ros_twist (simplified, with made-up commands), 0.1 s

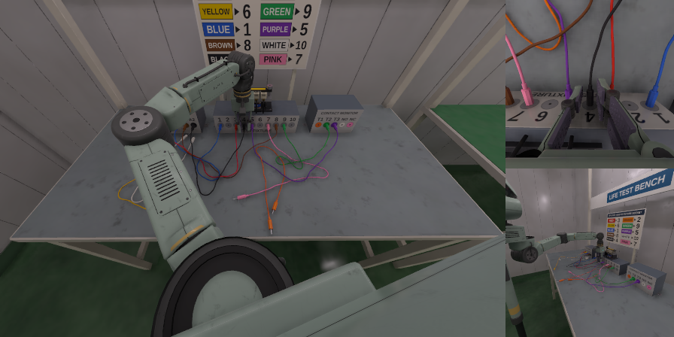R 804 -173 60, 3 -1 -100, 29 96 0, 23. Base. Head -18 52. Camera 227 -23 524, 59 -19 -79, -31 -95 0

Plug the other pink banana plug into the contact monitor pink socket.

twist: {linear: {x: -0.039, y: 0.011, z: 0.060}, angular: {x: 0.00, y: 0.00, z: 0.00}}
gripper: {position: 0.023}
cmd_vel: {linear: {x: 0.000, y: 0.000}, angular: {z: 0.00}}
head: {pan: 0.00, tilt: 0.00}
